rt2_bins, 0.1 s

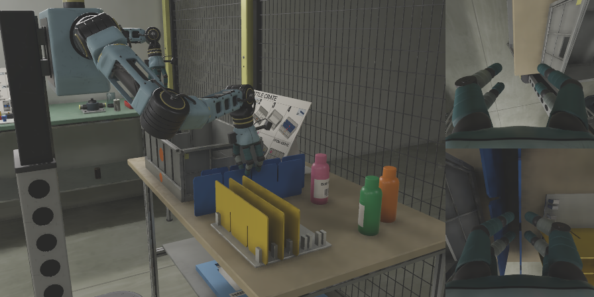R 470 -287 114, 15 0 -99, -1 -100 0, 15, tips 19 -16 131, 19 16 131, -19 16 131, -19 -16 131. L 424 419 275, 0 -22 -97, 0 -97 22, 54, tips 19 35 131, 19 -35 131, -19 -35 131, -19 36 131. Base. Camera -138 -1371 525, 42 87 -27, 90 -44 -2

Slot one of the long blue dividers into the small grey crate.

0 128 128 128 128 128 128 220 128 128 128 128 128 128 128 128 128 128 128 128 128 128 128 128 128 128 130 128 128 128 128 128 128 128 128 128 128 128 128 128 128 128
